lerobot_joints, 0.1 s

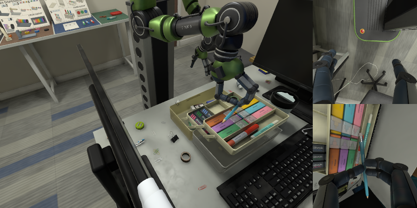R joints -5 3 104 -9 -107 -5, 563 -211 985, 64 -4 -77, 76 19 62, 0, tips 0 -9 128, 12 7 131, -12 7 131. L joints -8 -35 91 4 -93 3, 98 209 733, 5 -3 -100, -100 6 -5, 126, tips 0 75 145, 12 -74 147, -12 -74 147. Torso joints 768. Base. Camera 689 -607 1328, -60 43 -68, 63 77 -6
{"right_j1.pos": -4.8, "right_j2.pos": 2.9, "right_j3.pos": 104.0, "right_j4.pos": -9.5, "right_j5.pos": -107.4, "right_j6.pos": -5.0, "right_grip.pos": 0, "right_thumb_x.pos": 0.0, "right_thumb_y.pos": -9.3, "right_thumb_z.pos": 128.3, "right_index_x.pos": 11.5, "right_index_y.pos": 7.4, "right_index_z.pos": 130.6, "right_middle_x.pos": -11.5, "right_middle_y.pos": 7.5, "right_middle_z.pos": 130.6, "left_j1.pos": -8.1, "left_j2.pos": -35.3, "left_j3.pos": 91.3, "left_j4.pos": 3.7, "left_j5.pos": -92.7, "left_j6.pos": 3.0, "left_grip.pos": 100, "left_thumb_x.pos": 0.0, "left_thumb_y.pos": 75.2, "left_thumb_z.pos": 145.4, "left_index_x.pos": 11.5, "left_index_y.pos": -74.1, "left_index_z.pos": 146.5, "left_middle_x.pos": -11.5, "left_middle_y.pos": -74.1, "left_middle_z.pos": 146.5, "t1.pos": 768.1, "forward.pos": 0.0, "left.pos": 0.0, "turn_left.pos": 0.0}

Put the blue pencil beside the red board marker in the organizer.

{"right_j1.pos": -10.3, "right_j2.pos": 12.5, "right_j3.pos": 90.3, "right_j4.pos": -2.4, "right_j5.pos": -109.1, "right_j6.pos": 13.6, "right_grip.pos": 0, "right_thumb_x.pos": 0.0, "right_thumb_y.pos": -7.6, "right_thumb_z.pos": 127.4, "right_index_x.pos": 11.5, "right_index_y.pos": 5.1, "right_index_z.pos": 129.3, "right_middle_x.pos": -11.5, "right_middle_y.pos": 5.5, "right_middle_z.pos": 129.5, "left_j1.pos": -8.0, "left_j2.pos": -35.3, "left_j3.pos": 91.3, "left_j4.pos": 3.7, "left_j5.pos": -92.7, "left_j6.pos": 3.0, "left_grip.pos": 100, "left_thumb_x.pos": 0.0, "left_thumb_y.pos": 75.2, "left_thumb_z.pos": 145.4, "left_index_x.pos": 11.5, "left_index_y.pos": -74.1, "left_index_z.pos": 146.5, "left_middle_x.pos": -11.5, "left_middle_y.pos": -74.1, "left_middle_z.pos": 146.5, "t1.pos": 768.1, "forward.pos": -0.2, "left.pos": -0.2, "turn_left.pos": 0.0}
